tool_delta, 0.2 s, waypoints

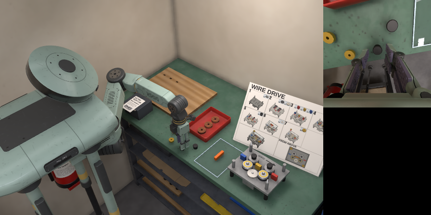R -37 1287 1186, 0 100 0, 52 0 -86, 39. Camera 1335, -7 66 75, 99 10 0

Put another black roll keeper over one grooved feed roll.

R499500513
